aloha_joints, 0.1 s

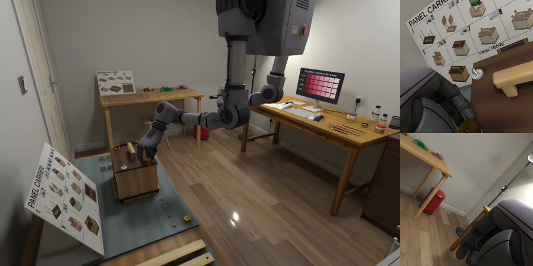R joints -3 -7 81 -64 -55 79, 463 -328 231, 17 -27 -95, 57 -76 32, 12, tips 15 34 124, 22 60 125, 5 61 126, -11 40 66, -27 38 60. L joints -12 4 92 -33 -85 100, 310 404 189, 0 0 -100, 8 -100 0, 28, tips 14 -25 124, 22 -67 125, 5 -69 125, -12 -43 55, -28 -40 51. Torso joints 789. Base. Camera -397 884 669, 60 -70 -39, -75 -66 2
[-0.212, 0.072, 1.613, -0.575, -1.481, 1.739, 0.29, 0.014, -0.025, 0.124, 0.022, -0.067, 0.125, 0.005, -0.069, 0.125, -0.012, -0.043, 0.055, -0.028, -0.040, 0.051, -0.057, -0.122, 1.409, -1.112, -0.952, 1.379, 0.12, 0.015, 0.034, 0.124, 0.022, 0.060, 0.125, 0.005, 0.061, 0.126, -0.011, 0.040, 0.066, -0.027, 0.038, 0.060, 0.789, 0.000, 0.000, 0.000]

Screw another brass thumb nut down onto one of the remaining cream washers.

[-0.095, 0.074, 1.514, -0.504, -1.709, 2.027, 0.30, 0.014, -0.025, 0.125, 0.022, -0.068, 0.125, 0.005, -0.068, 0.125, -0.012, -0.041, 0.060, -0.027, -0.038, 0.056, -0.057, -0.122, 1.409, -1.111, -0.952, 1.378, 0.13, 0.015, 0.033, 0.124, 0.022, 0.060, 0.125, 0.005, 0.060, 0.126, -0.011, 0.040, 0.066, -0.027, 0.038, 0.060, 0.789, 0.000, 0.000, 0.000]
